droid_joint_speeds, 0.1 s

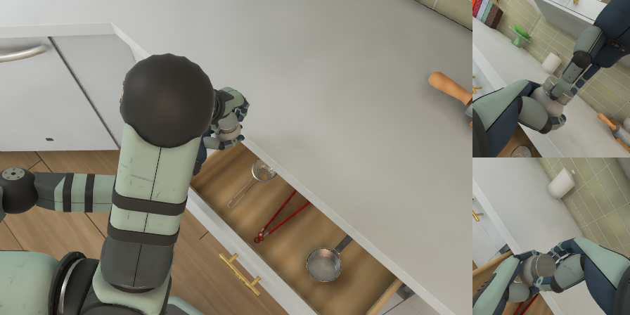R joints 156 19 8 126 37 6 19, 469 -316 1036, 0 -1 -100, 83 -56 0, 43, tips 13 9 105, 18 65 105, 3 64 104, -10 57 102. L joints 59 -18 74 66 -35 38 -31, 468 -337 994, 18 -98 -4, -98 -18 1, 27, tips 13 -19 103, 17 -65 104, 3 -53 104, -10 -58 102. Torso joints 763. Camera -26 -405 1758, 49 8 -87, 3 -100 -8

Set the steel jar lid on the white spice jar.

[0.00, 0.00, 0.00, 0.00, 0.00, 0.00, 0.00, 0.47, 0.000, 0.000, 0.000, 0.000, 0.000, 0.000, 0.000, 0.000, 0.000, 0.000, 0.000, 0.000, 0.00, 0.00, 0.00, 0.00, 0.00, 0.00, 0.00, 0.84, 0.000, 0.000, 0.000, 0.000, 0.000, 0.000, 0.000, 0.000, 0.000, 0.000, 0.000, 0.000, 0.000]
